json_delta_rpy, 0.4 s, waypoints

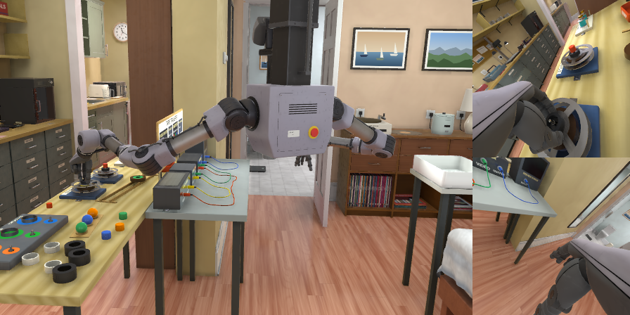R 415 -396 52, 0 0 -100, 100 0 0, 96, tips 15 -12 123, 26 105 124, 5 106 125, -16 106 122, -40 102 103. L 524 684 70, 0 1 -100, -97 -22 0, 32, tips 16 -23 124, 23 -70 125, 5 -69 125, -12 -43 56, -28 -40 51. Base. Camera -1268 873 555, 87 -45 -22, -45 -89 2

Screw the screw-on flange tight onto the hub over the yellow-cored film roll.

{"right": {"position": {"x": -0.2, "y": -0.1, "z": 0.1}}, "left": {"position": {"x": -2.3, "y": 2.7, "z": 7.3}, "rotation": {"roll": 1.8, "pitch": -8.2, "yaw": -1.5}, "grip": 0.42, "thumb": {"thumb_x": -1.4, "thumb_y": 5.7, "thumb_z": -0.1}, "index": {"index_x": 0.5, "index_y": -5.4, "index_z": -0.1}, "middle": {"middle_x": 0.0, "middle_y": -6.3, "middle_z": 0.0}, "ring": {"ring_x": 0.0, "ring_y": 0.5, "ring_z": 1.4}, "little": {"little_x": 0.0, "little_y": 0.5, "little_z": 0.9}}}
